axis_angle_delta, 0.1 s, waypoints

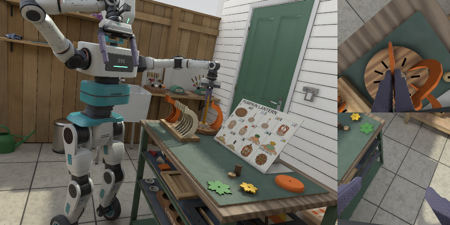R 441 -252 401, 49 -9 -87, -17 -99 0, 128. L 451 526 178, 1 1 -100, 86 50 1, 5. Base. Camera 1191 -903 459, -57 78 -24, 77 61 16

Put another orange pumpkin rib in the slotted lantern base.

right position: 0.0 0.1 0.0; rotation: -0.08 1.00 0.01 1.0
left position: 0.0 0.1 -0.1; rotation: 0.02 0.33 -0.95 0.7; gripper: 1.6
base: 0.0 0.0 0.0
